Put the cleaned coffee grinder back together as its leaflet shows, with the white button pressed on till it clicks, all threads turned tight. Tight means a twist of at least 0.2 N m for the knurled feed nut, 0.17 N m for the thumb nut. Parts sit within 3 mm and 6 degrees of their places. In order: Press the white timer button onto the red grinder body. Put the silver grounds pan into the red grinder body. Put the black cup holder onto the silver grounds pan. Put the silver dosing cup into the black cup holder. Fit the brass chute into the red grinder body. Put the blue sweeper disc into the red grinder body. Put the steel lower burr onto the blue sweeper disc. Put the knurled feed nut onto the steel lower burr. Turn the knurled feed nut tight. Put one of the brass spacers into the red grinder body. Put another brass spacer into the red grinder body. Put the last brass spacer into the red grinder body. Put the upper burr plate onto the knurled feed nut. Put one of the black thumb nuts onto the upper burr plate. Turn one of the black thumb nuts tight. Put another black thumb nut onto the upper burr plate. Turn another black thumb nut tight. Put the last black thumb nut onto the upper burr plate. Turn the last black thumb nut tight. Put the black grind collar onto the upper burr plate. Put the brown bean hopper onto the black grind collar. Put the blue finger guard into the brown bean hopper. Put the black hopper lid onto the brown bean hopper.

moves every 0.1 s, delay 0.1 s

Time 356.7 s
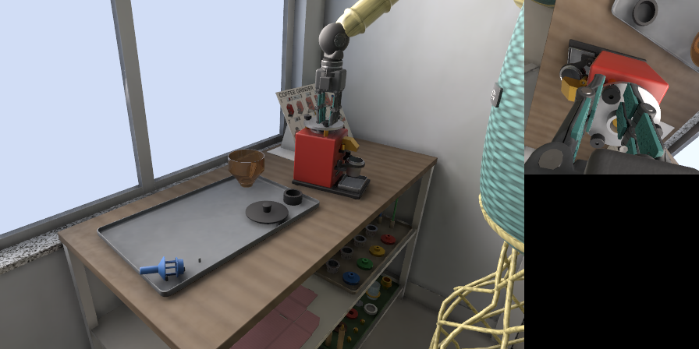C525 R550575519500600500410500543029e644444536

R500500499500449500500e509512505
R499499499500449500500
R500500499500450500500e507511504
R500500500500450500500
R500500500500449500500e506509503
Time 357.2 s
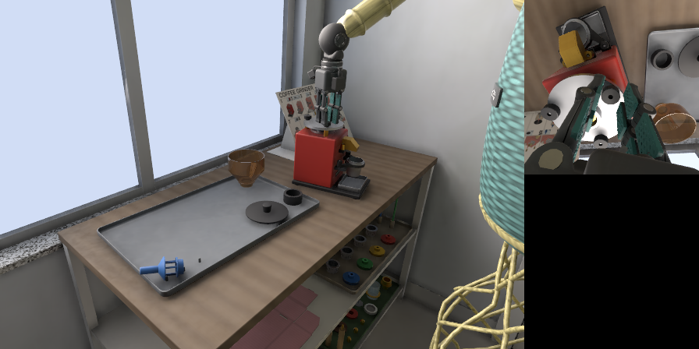C525 R550575519500600500414500449029e648450539

R499500499500449500500e507510504
R500502499500449500500
R500504499500452500500e502508503
R500503499500469500500e501507502
R500501499500489500500
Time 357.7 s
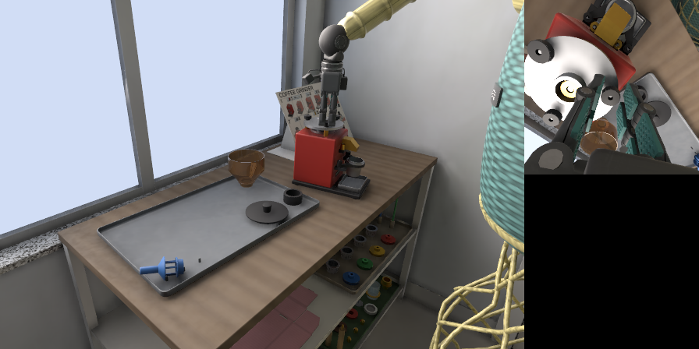C525 R550576519500600500488500401029e651455540

hold
R500499499500500500500
hold
R500500500500500500483
hold
hold
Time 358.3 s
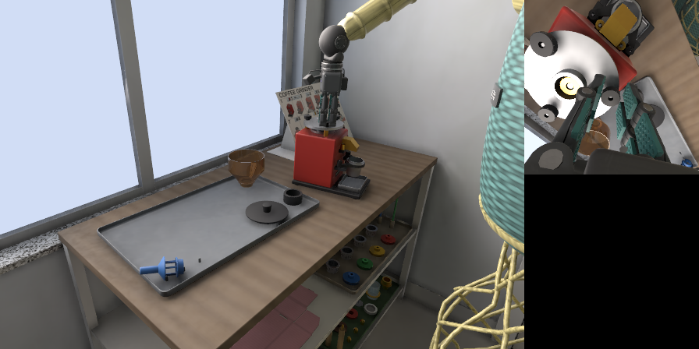C525 R550576519500600500493500400021e651455541

hold
R500500499500503500500
R500500499500520500500
R500500499500539500500e498496499
R499500499500548500500
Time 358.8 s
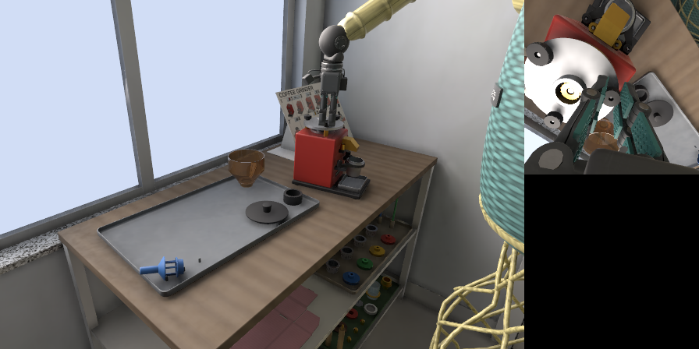C525 R550576519500600500472500404020e650455540

R500500499500551500500e495493498
R500500499500551500500
R500500499500551500500e495492497
R500500499500551500500
R500500499500550500500e494492497
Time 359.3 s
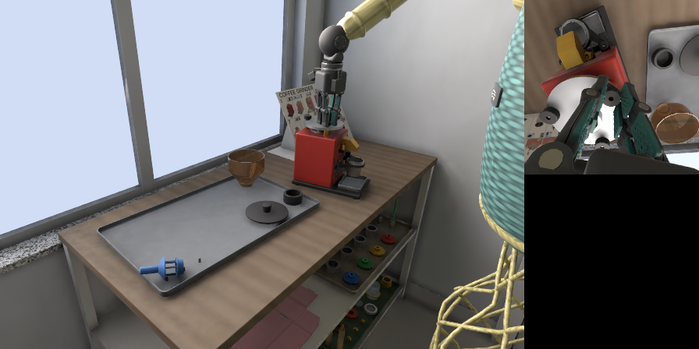C525 R550576519500600500405500469020e648451539

R500500499500550500500e495492497
R500500499500551500500e493491496
R500500499500551500500e492489495
R499500499500551500500e491488495
R500500499500551500500e491488495
